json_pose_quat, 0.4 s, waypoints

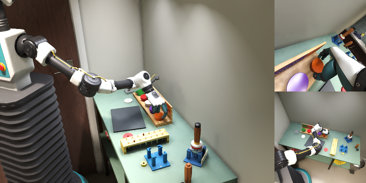R 267 -740 56, 0 0 -100, -34 -94 0, 57, tips 16 10 124, 25 82 126, 6 82 125, -10 43 56, -22 42 51. Base. Camera -948 -1223 873, 79 40 -46, 42 -90 -6
{"arm": {"position": [0.267, -0.740, 0.056], "rotation": [0.002, 0.985, -0.175, 0.002], "gripper": 0.057, "thumb": [0.016, 0.010, 0.124], "index": [0.025, 0.082, 0.126], "middle": [0.006, 0.082, 0.125], "ring": [-0.010, 0.043, 0.056], "little": [-0.022, 0.042, 0.051]}, "base": [0.000, 0.000, 0.000]}

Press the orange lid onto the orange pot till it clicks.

{"arm": {"position": [0.268, -0.741, 0.066], "gripper": 0.059, "thumb": [0.015, 0.010, 0.124], "index": [0.024, 0.084, 0.126], "middle": [0.006, 0.084, 0.125], "ring": [-0.010, 0.040, 0.064], "little": [-0.021, 0.039, 0.059]}}
